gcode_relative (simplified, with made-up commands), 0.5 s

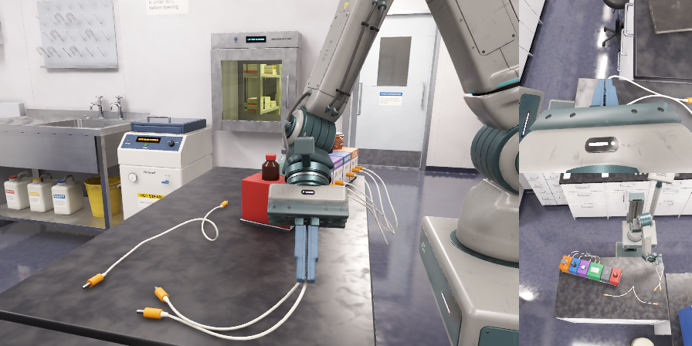R 368 223 959, -10 68 -73, 99 14 0, 2. Base. Camera 319 667 1203, 24 -94 -24, -97 -25 1

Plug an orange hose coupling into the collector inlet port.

G91 G1 X-21.0 Y3.0 Z-53.6 A-0.7 B-0.3 C3.2 S0.4
